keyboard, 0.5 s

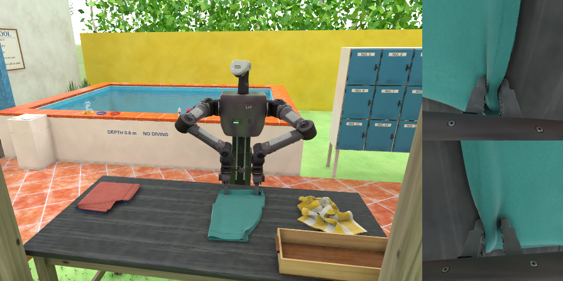R 86 883 1532, -1 99 -16, -8 -16 -98, 21. L 272 883 1519, -1 99 -15, 9 15 98, 17. Base. Camera 898, 0 34 94, 100 1 0

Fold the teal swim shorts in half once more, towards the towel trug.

R> x7 L> x7
